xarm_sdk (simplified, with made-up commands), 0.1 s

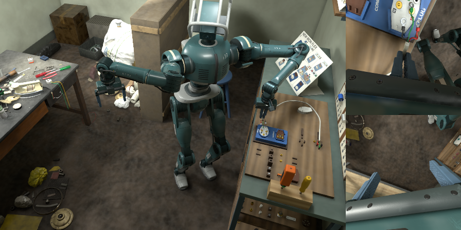R 164 -571 345, 0 0 -100, 0 100 0, 110. L 313 251 95, 1 0 -100, -53 -85 0, 6. Base. Camera 1252 -659 1253, -68 25 -69, 35 94 0
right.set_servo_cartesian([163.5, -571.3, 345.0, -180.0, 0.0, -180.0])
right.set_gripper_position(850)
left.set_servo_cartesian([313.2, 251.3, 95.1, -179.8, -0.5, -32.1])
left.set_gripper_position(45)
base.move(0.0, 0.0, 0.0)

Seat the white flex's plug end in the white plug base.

right.set_servo_cartesian([163.7, -571.1, 345.1, -180.0, 0.0, -180.0])
left.set_servo_cartesian([329.3, 260.1, 93.4, -179.8, -0.6, -39.1])
left.set_gripper_position(0)
base.move(-0.1, 0.0, 0.0)
